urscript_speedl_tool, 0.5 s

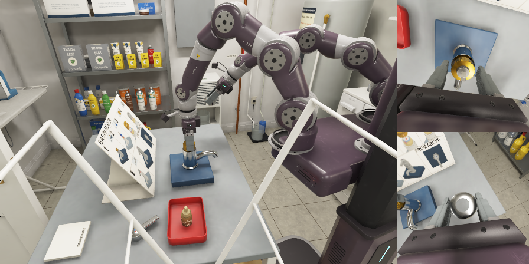R 44 416 1027, -65 75 9, 14 0 99, 54. L -51 499 768, -1 100 1, -15 -1 99, 62. Base. Camera 643, -1 50 86, 100 3 0

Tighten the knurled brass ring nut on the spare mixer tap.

speedl(in_tool([0.000, 0.000, 0.000, 0.00, 0.00, 0.00]), a=5) # right
rq_move(134) # right
speedl(in_tool([-0.001, 0.000, -0.001, 0.00, 0.00, -2.06]), a=5) # left
rq_move(86) # left
set_base([0.000, 0.000, 0.000])
